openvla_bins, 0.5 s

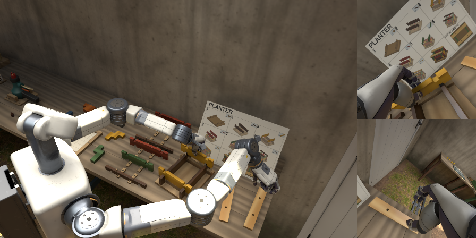R 358 285 1228, -2 76 65, 88 33 -35, 54, tips 15 12 124, 24 81 125, 6 81 125, -10 40 66, -22 39 59. L 92 162 1418, 0 75 67, -64 51 -58, 8, tips 14 -34 124, 23 -57 126, 5 -57 125, -10 -43 56, -22 -42 51. Base. Camera 1994, 2 -77 -64

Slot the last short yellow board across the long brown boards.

128 128 128 128 128 128 143 128 128 128 128 128 128 128 128 128 128 128 128 128 128 128 128 139 137 128 128 128 0 128 128 128 128 128 128 128 128 128 128 128 128 128 128 128 128 128 128
